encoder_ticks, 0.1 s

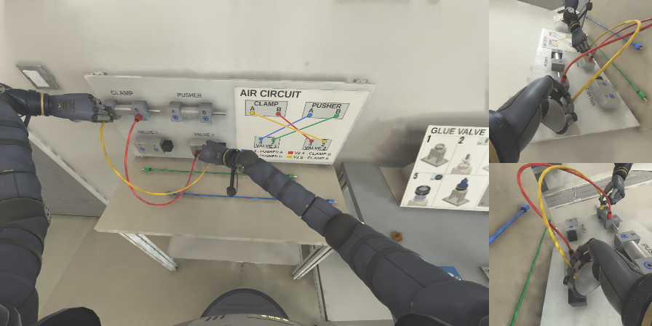R joints 40 5 -55 75 41 -29 -48, 604 146 104, 65 23 -72, 4 94 34, 0, tips 19 38 104, 20 51 106, 6 45 63, -10 42 57, -22 41 51. L joints 48 41 7 58 81 -97 -114, 617 457 265, 64 -13 -76, 4 99 -14, 0, tips 18 -38 105, 20 -52 107, 7 -45 63, -9 -41 57, -21 -41 52. Torso joints 794. Base. Camera 114 1 652, 65 1 -76, 2 -100 0
2498,2100,1420,2904,2514,1722,1507,0,19,38,104,20,51,106,6,45,63,-10,42,57,-22,41,51,2593,2518,2128,2712,2966,939,753,0,18,-38,105,20,-52,107,7,-45,63,-9,-41,57,-21,-41,52,794,0,0,2048

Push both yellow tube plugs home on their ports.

2500,2101,1424,2904,2509,1725,1507,0,21,58,91,24,33,92,6,44,63,-10,42,56,-22,42,51,2594,2517,2130,2716,2967,947,751,0,20,-59,92,24,-32,93,7,-44,63,-11,-42,56,-21,-42,51,794,0,0,2048
